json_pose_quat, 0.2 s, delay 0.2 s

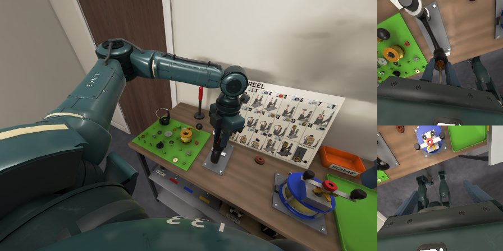R 317 -154 317, 0 0 -100, 0 -100 0, 110. L 416 153 152, 0 0 -100, -48 -88 0, 27. Base. Head 37 40. Camera 97 51 483, 61 46 -64, 60 -80 0
{"right": {"position": [0.317, -0.154, 0.317], "rotation": [0.000, -1.000, 0.000, 0.000], "gripper": 0.110}, "left": {"position": [0.416, 0.153, 0.152], "rotation": [0.000, -0.969, 0.246, 0.002], "gripper": 0.027}, "base": [0.000, 0.000, 0.000], "head": [0.646, 0.699]}

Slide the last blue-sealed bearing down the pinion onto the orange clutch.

{"left": {"position": [0.416, 0.153, 0.177]}, "head": [0.643, 0.700]}
